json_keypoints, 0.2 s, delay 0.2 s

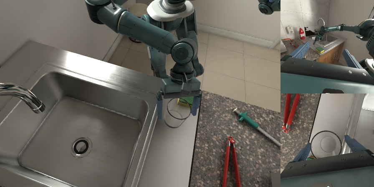R 536 -400 878, 46 -16 -87, -33 -95 0, 110. L 422 84 1094, -6 -100 -7, -99 7 -14, 110. Camera 684 -651 1367, -46 30 -84, 45 89 7
{"right": {"points": [480.9, -380.7, 982.3, 557.3, -338.6, 877.3, 515.0, -461.5, 877.7]}, "left": {"points": [428.9, 203.1, 1102.2, 357.8, 87.9, 1084.5, 486.2, 79.2, 1103.1]}}

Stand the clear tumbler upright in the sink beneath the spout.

{"right": {"points": [485.1, -382.6, 974.5, 561.7, -340.4, 869.7, 519.5, -463.4, 870.1]}, "left": {"points": [428.9, 203.1, 1102.2, 357.8, 88.0, 1084.5, 486.2, 79.3, 1103.1]}}
